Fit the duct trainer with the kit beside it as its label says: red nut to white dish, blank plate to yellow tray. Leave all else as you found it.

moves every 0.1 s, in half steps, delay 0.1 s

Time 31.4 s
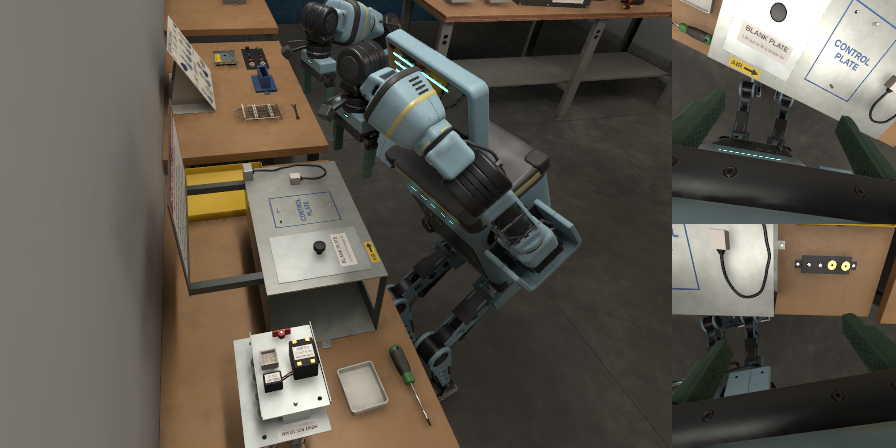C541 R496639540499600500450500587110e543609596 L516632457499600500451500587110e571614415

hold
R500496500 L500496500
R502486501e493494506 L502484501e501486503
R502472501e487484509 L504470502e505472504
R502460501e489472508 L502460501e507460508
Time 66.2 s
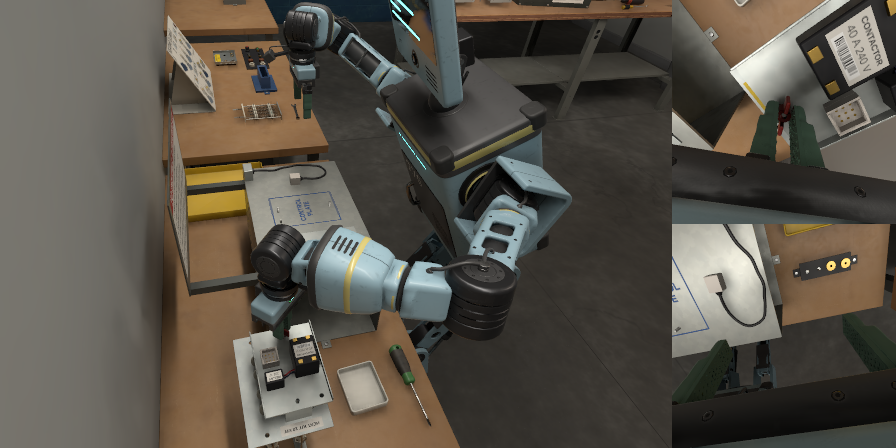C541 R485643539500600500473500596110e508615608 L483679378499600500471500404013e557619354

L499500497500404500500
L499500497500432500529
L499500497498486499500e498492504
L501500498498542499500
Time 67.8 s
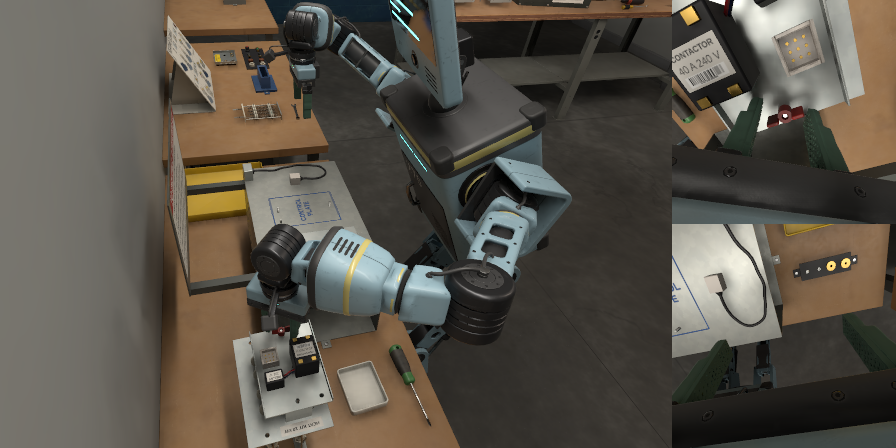C541 R485643539500600500473500596110e508615608 L483679378499600500416499554042e557623353

L500500500501618498500
L500498500500616500500
L500500500500596500500
L500500500500572500500
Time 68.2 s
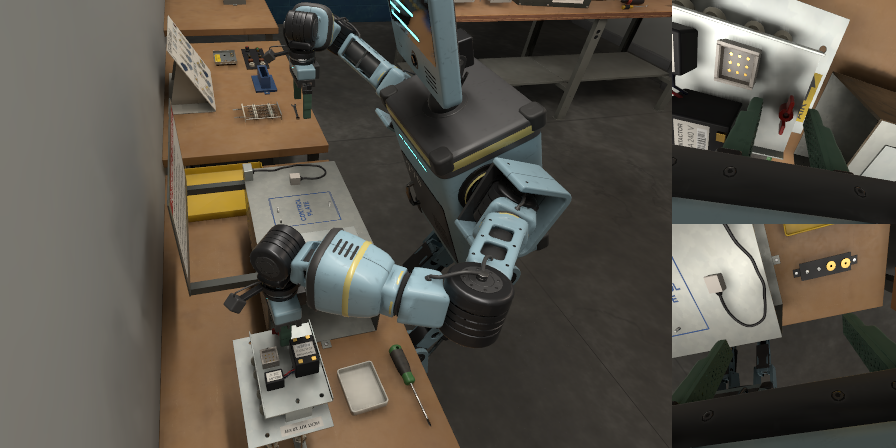C541 R485643539500600500473500596110e508616608 L483679378499600500477500597042e557624353

L500500500500540500500
hold
hold
L499500502500480500460e499490502
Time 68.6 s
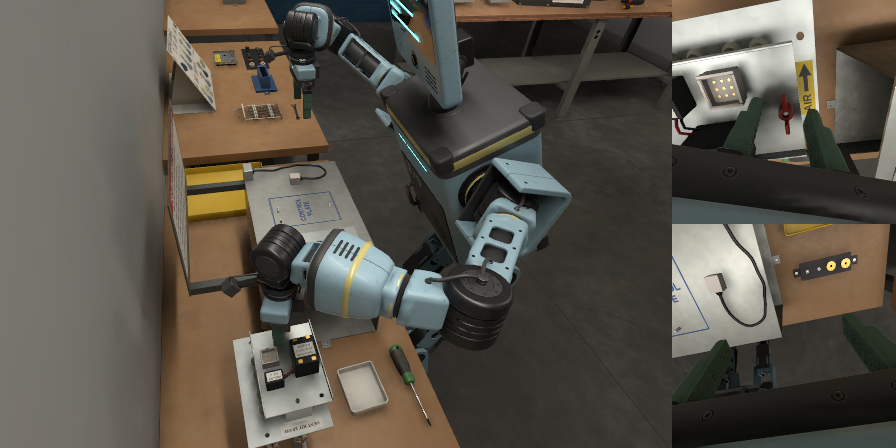C541 R485643539500600500473500596110e508616608 L483679378499600500511500599042e557625353

L499502502500454500460
L499500502500422500460
L500500500500396500500
L501500498500384500500e500492500
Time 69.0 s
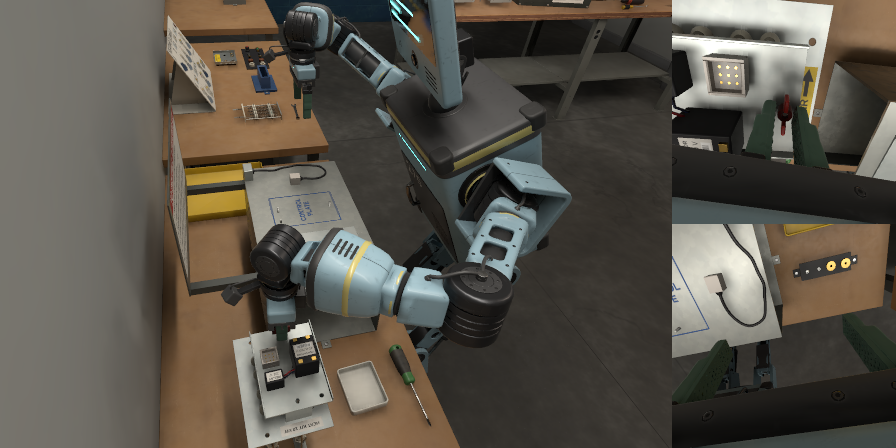C541 R485643539500600500473500596110e508616608 L483679378499600500468500595013e557624353

L501500498500382500500
L501500498498382499500
L501500498498380499500e500494500
L501500498500380500500
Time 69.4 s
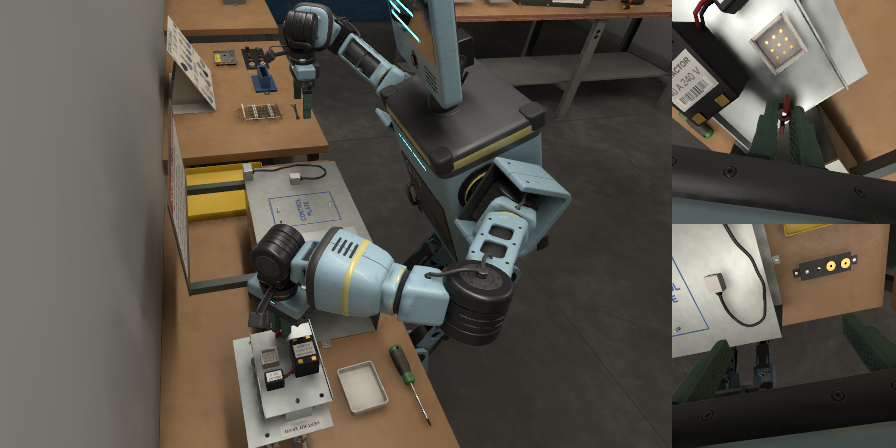C541 R485643539500600500473500596110e508615608 L483679378499600500406499535013e557622353

Re500502500 L502500496500382500500e502488501
L502500496498382499500
L504500497498380499500
L502500496498380499500
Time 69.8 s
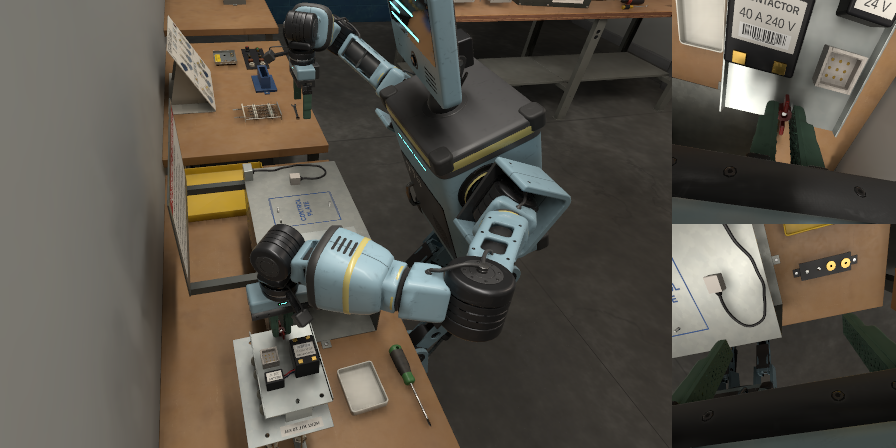C541 R485643539500600500473500596110e508616608 L483679379499600500414499449013e557621354

L502500496498382499500e501488503
L501500498498382499500
L501500498498386499500
L501500498498410499500e501490503
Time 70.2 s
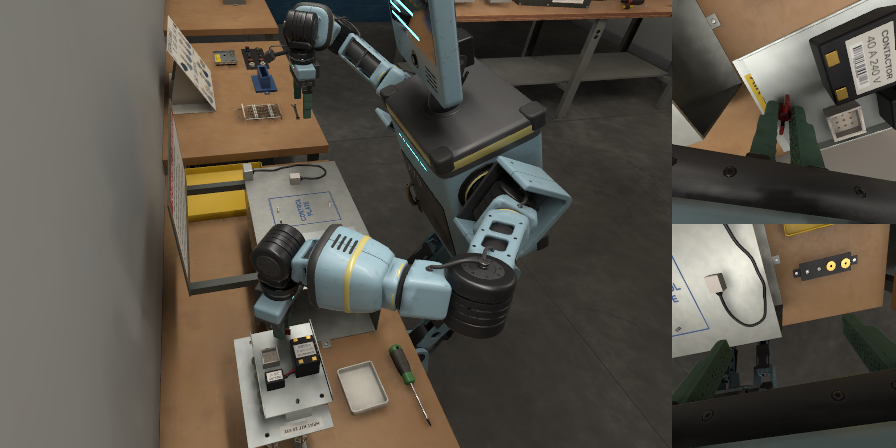C541 R485643539500600500473500596110e508615608 L483679378499600500486500401013e557619354

L501500498500442500529
L501500498500480500500
L501500498498518499500
L502500501498564499500
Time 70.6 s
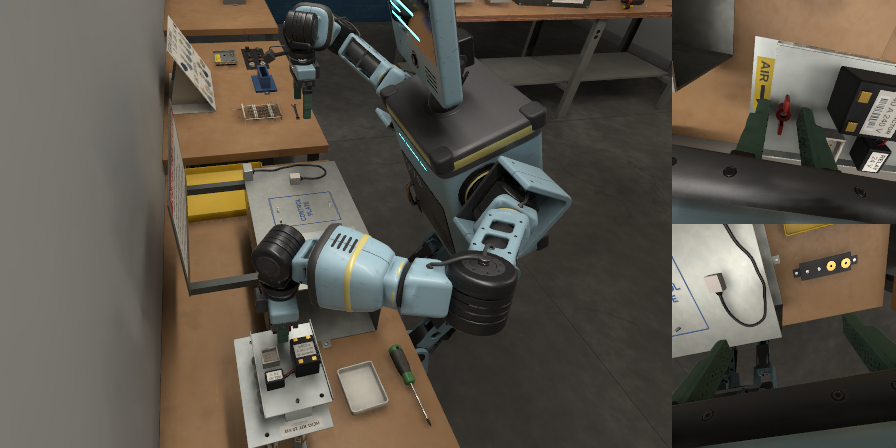C541 R485643539500600500473500596110e508615608 L483679378499600500518500402042e557618354

L502500501501600498500
L500500500501616498500e500502500
L500500500500618500500
L499500502500618500500
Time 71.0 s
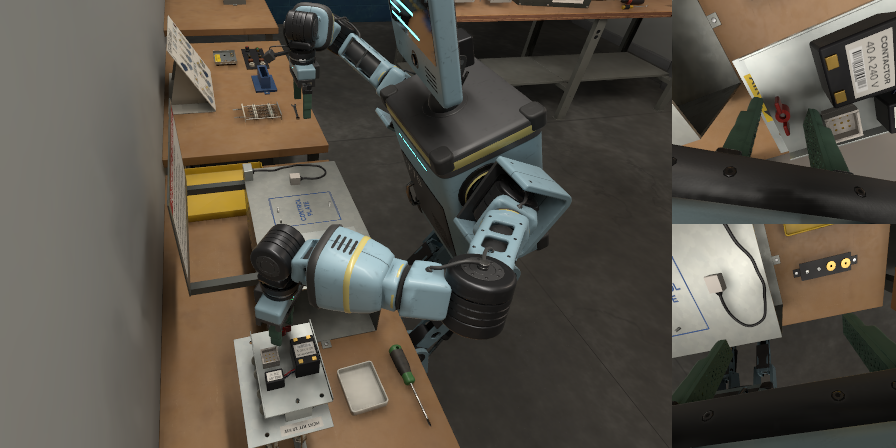C541 R485643539500600500473500596110e508615608 L483679378499600500447499415042e557619354

L500500500500618500500
L498500499502618501500e501506498
L500500500501618498500
L500500500500620500500
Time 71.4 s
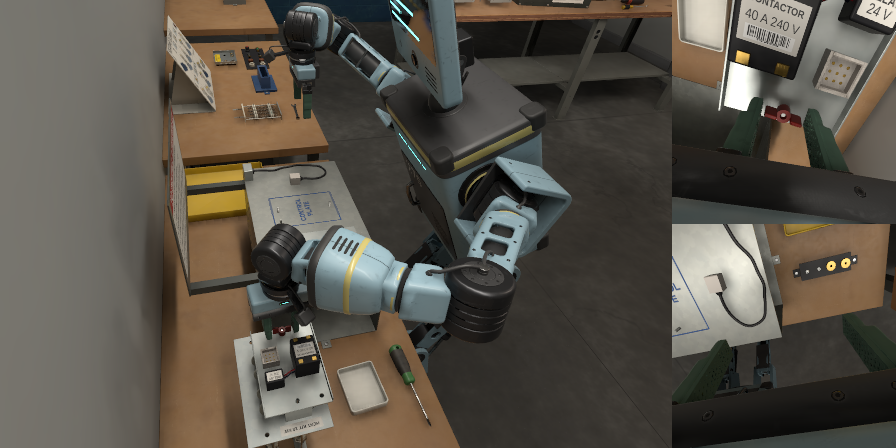C541 R485643539500600500473500596110e508615608 L483679378499600500401499487042e557621354

L500500500500620500500
L500500500500618500500e499502497
L500500500500618500500
L500498500500618500500
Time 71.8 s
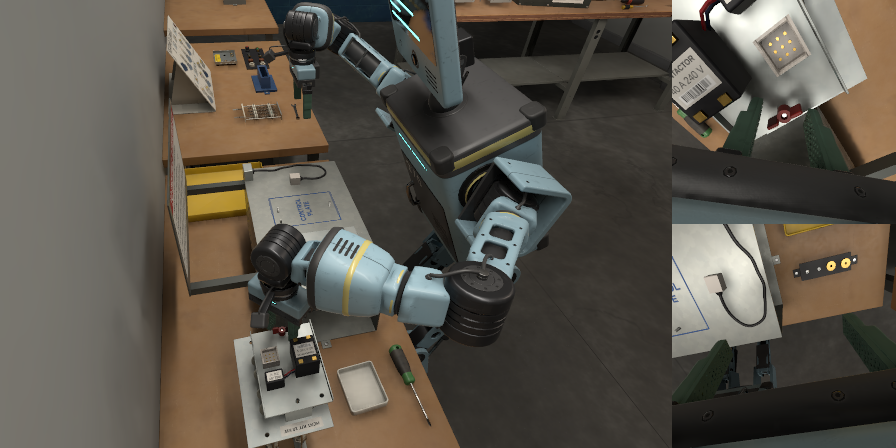C541 R485643539500600500473500596110e508615608 L483679378499600500421499561042e557623353

L500500500501612498500
L500502500501580498500e500500500
L500500500500540500460
L500498500500500500460
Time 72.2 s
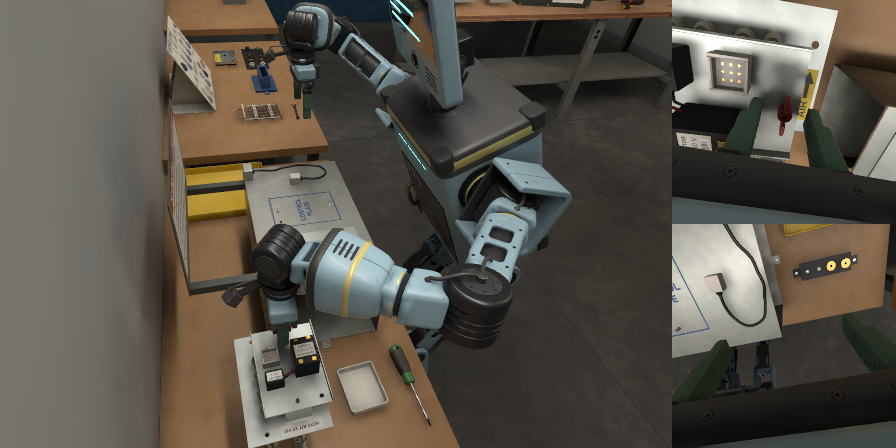C541 R485643539500600500473500596110e508615608 L483679378499600500489500599041e557623353

L500500500500464500466
L500502500500426500500
L501502498500396500500
L501500498500384500500e500490500
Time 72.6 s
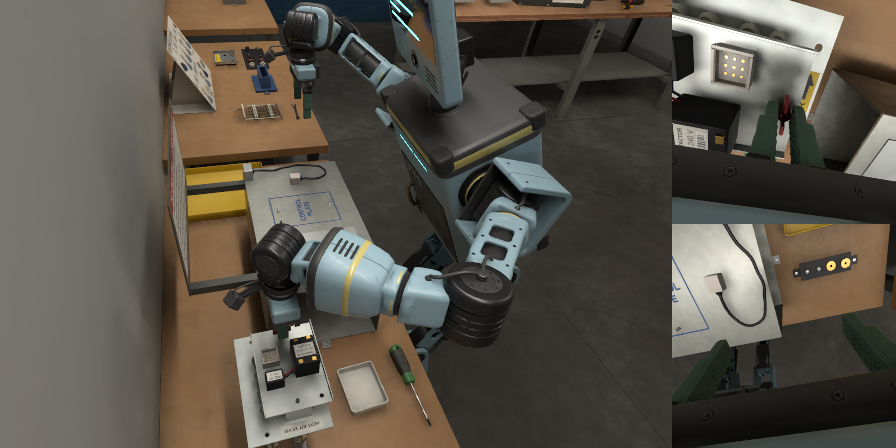C541 R485643539500600500473500596110e508615608 L483679378499600500454499589013e557624353

L501500498498382499500
L501502498498380499500
L501502498500380500500e497494501
L501502498500382500500
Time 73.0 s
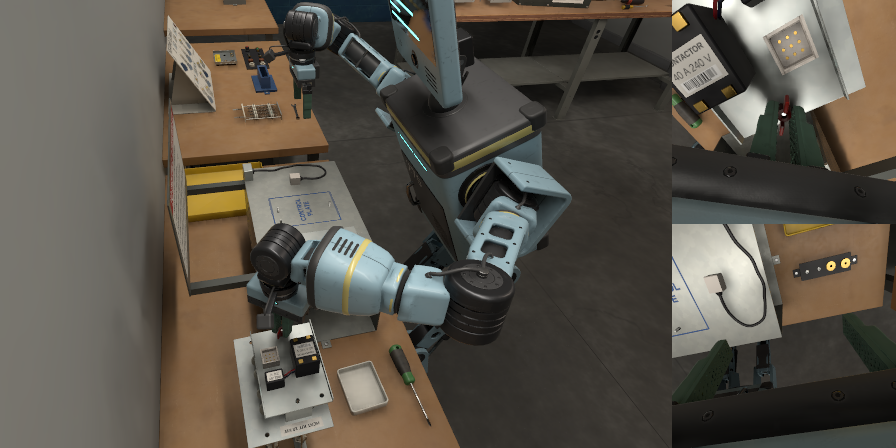C541 R485643539500600500473500596110e508615608 L483679378499600501402499520013e557622353

Re500502500 L501502498498382499500e498488504
L501502498498380499500
L501502498498380499500
L501502498500382500500e498488504
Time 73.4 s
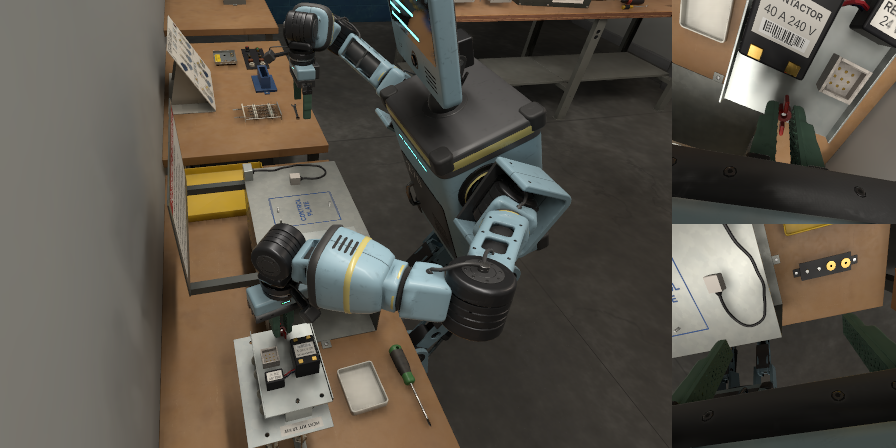C541 R485643539500600500473500596110e508615608 L483679378499600500423499436013e557620354

L501502498500382500500
L501502498499382497500
L501502498501382498500
L501502498500380500500e498488504
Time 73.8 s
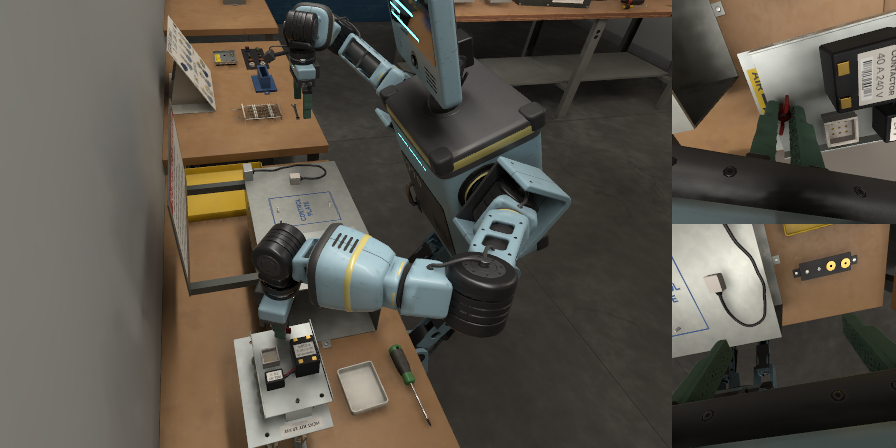C541 R485643539500600500473500596110e508615608 L483679378499600500490500400013e557619354

L501502498498380499500
L500502500500382500500
L500502500500388500500
L501502498500412500500e498490504
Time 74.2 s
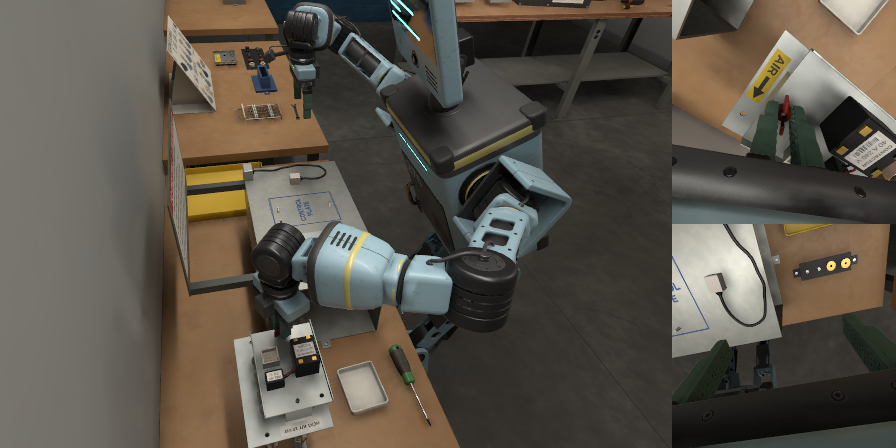C541 R485643539500600500473500596110e508615608 L483679378499600500579501438013e557616355

L501500498500442500500
L500498500500470500500
L500496500
hold
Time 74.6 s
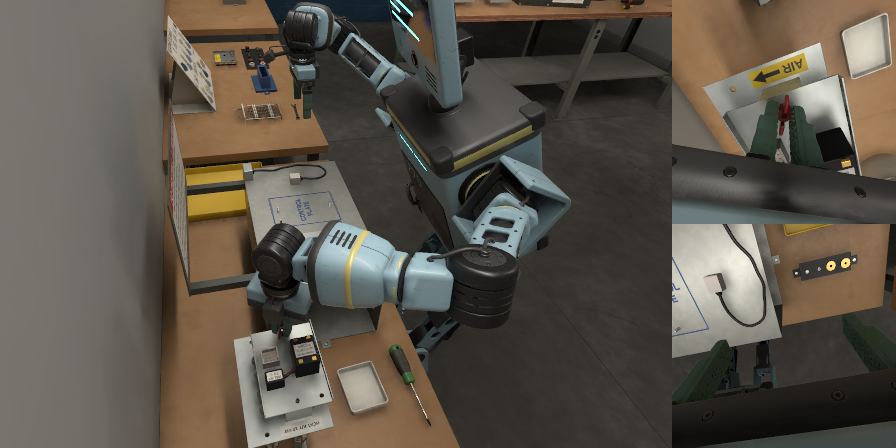C541 R485643539500600500473500596110e508615608 L483679378499600500596501472013e557615355

hold
hold
L498478499
L501456498
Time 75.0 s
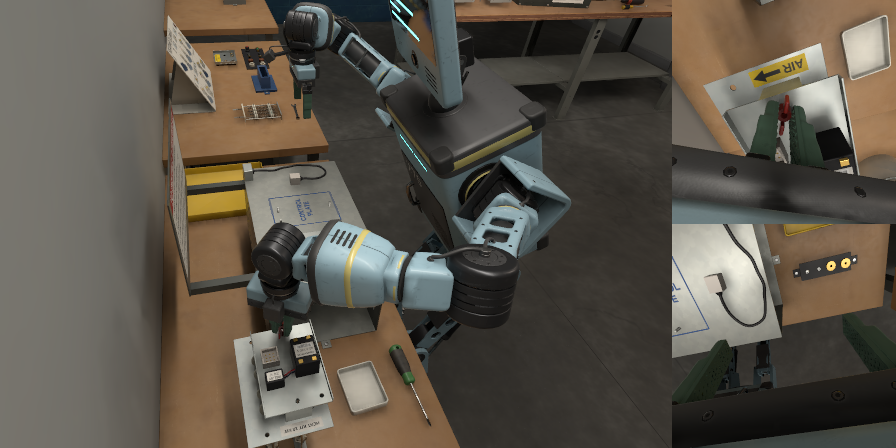C541 R485643539500600500473500596110e508615608 L483678378499600500596501471013e557614355

L511436501
L528432502500498500500
L565448506499494497500
L603474511499492497500
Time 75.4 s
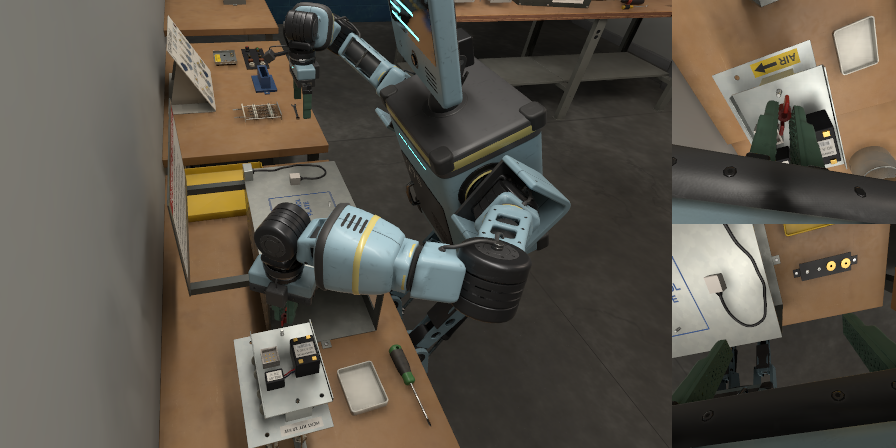C541 R485643539500600500473500596110e508615608 L488665379499600500596501472013e564610353

L625492512501492498500
L629500512501492498500
L618516511501490498500
L601532510501490498500e580564475
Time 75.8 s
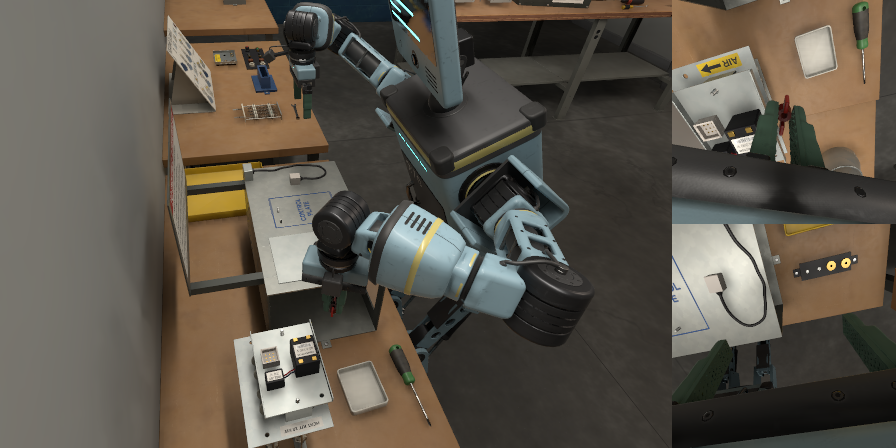C541 R485643539500600500473500596110e508615608 L514663381499600499598501479013e586617346

L576558507501490498500e563562483
L554584503501490498500
L530608503501492498500
L510624502500492500500
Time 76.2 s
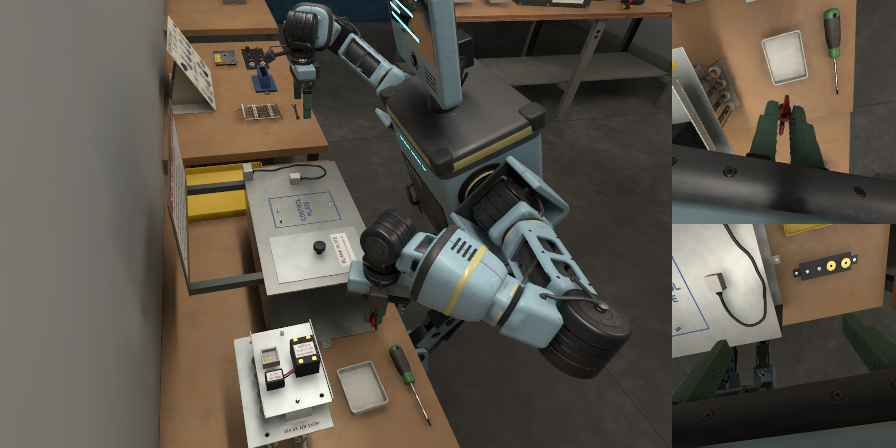C541 R485643539500600500473500596110e508615608 L529678382500600500599500486013e596629343

L502632501500494500500
L502632501500496500500e483520499
L502628501
L500620500499498502500
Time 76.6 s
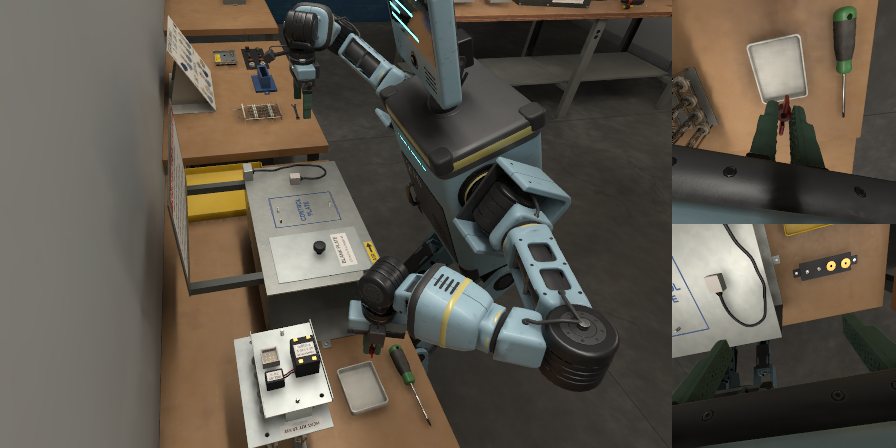C541 R485643539500600500473500596110e508615608 L530707382501600500600499490013e592634343

L501596498
L501564498
L500532500
hold
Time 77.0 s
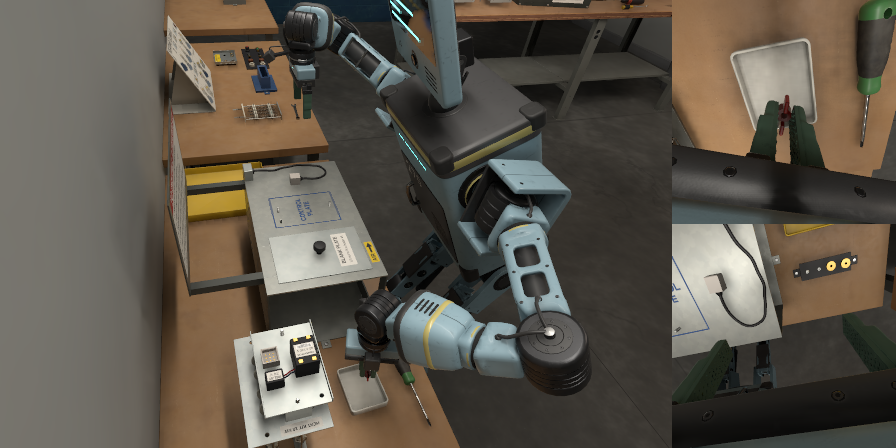C541 R485643539500600500473500596110e508615608 L530724382500600500600500491013e588638343

hold
hold
hold
L495522497
L491544496e481522502
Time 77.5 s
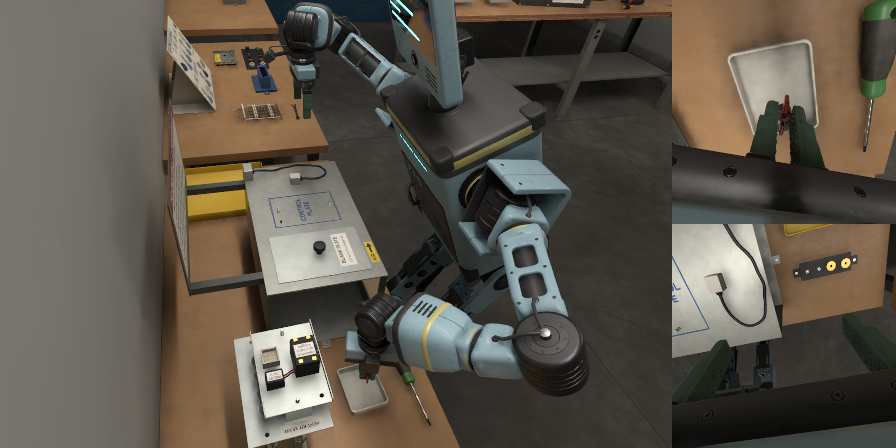C541 R485643539500600500473500596110e508615608 L530726382500600500600500491013e588638343

L493552497e483530503
L496548498
L498536499
L500522500
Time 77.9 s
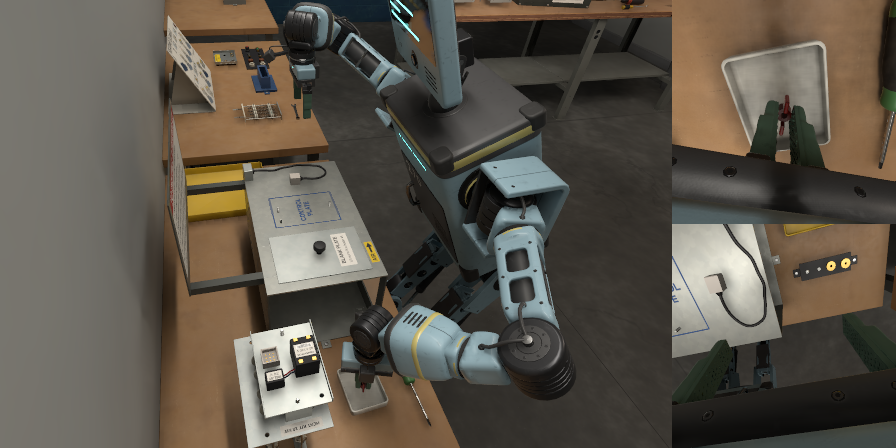C541 R485643539500600500473500596110e508615608 L528737381500600500600500491013e583643344

L500510500
hold
hold
L500502500500500500511
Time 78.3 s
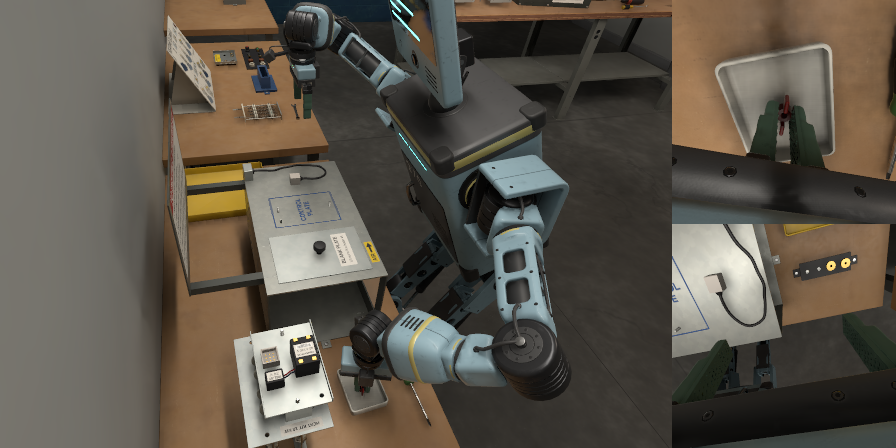C541 R485643539500600500473500596110e508615608 L528739381500600500600500491013e583644344

hold
hold
hold
L500488500
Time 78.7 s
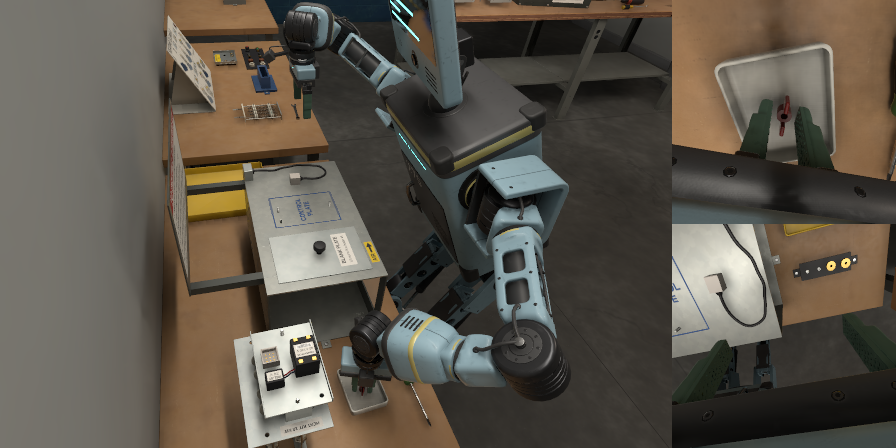C541 R485643539500600500473500596110e508615608 L528739381500600500600500491024e583644344

L500466500
L500440500500500500510
L500420500
L498402499500500500520
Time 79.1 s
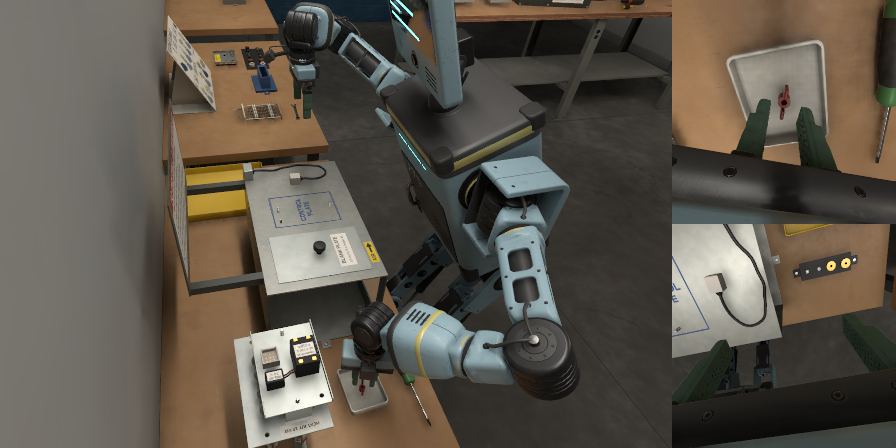C541 R485643539500600500473500596110e508615608 L528727381499600500600501491034e588641343

L498388499
L500378500501498498511
L500376500501496498500e518468499
L497376501501492498500
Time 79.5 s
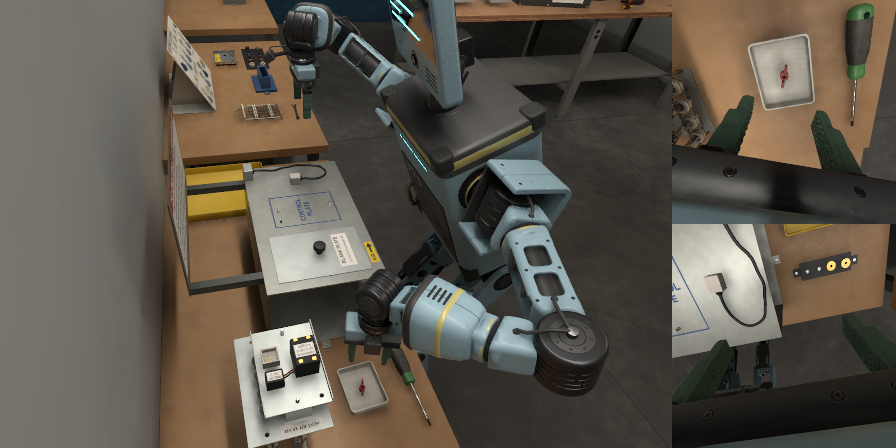C541 R485643539500600500473500596110e508615608 L528701381500600500600500492058e594635342

L497376501500488500500
L496380498498486499500
L490388493499484497500
L475404486501482498500
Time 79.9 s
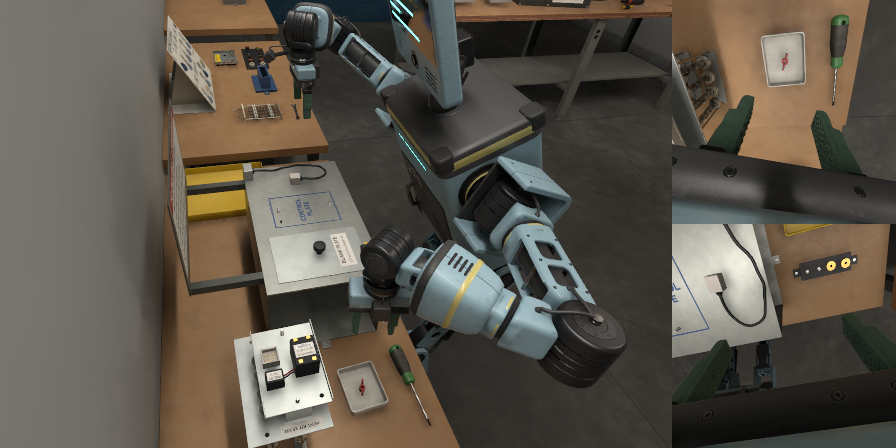C541 R485643539500600500473500596110e508615608 L528678381500600499600500501058e595631343

L457426478500482500500e466466506
L438452467500482500500e455468508
L421474457500484500500e445474510
L409494449500484500500e439480512
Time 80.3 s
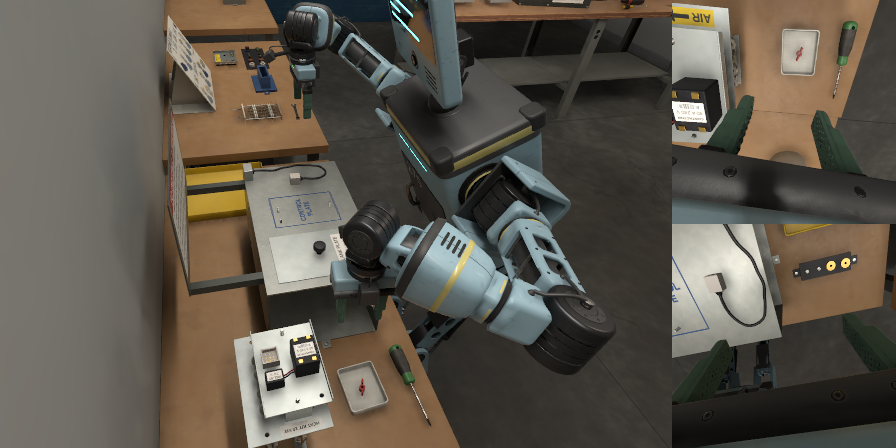C541 R485643539500600500473500596110e508615608 L517663375500600500599500514058e588624344

L402508445498484499500e429488515
L413510451498486499500e437488517
L435510463499490502500
L462506478499494502500
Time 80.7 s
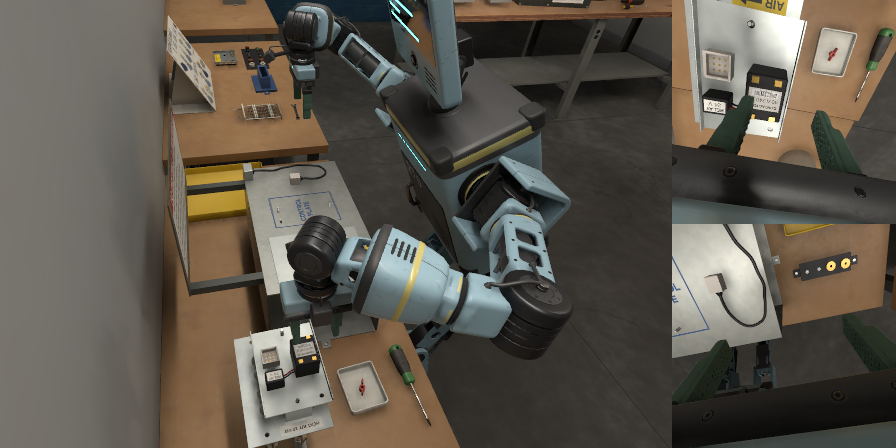C541 R485643539500600500473500596110e508615608 L497664364501600500597499526058e571620348

L485504491
hold
hold
hold
L500516500499498502500
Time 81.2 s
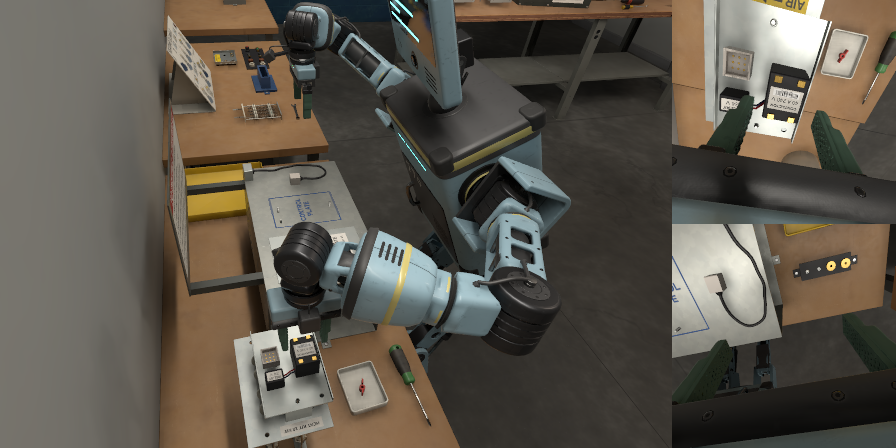C541 R485643539500600500473500596110e508615608 L495664363500600500596500526058e570620348

L501534503498498504500
L502546501
L502548501501500503500
L500540500
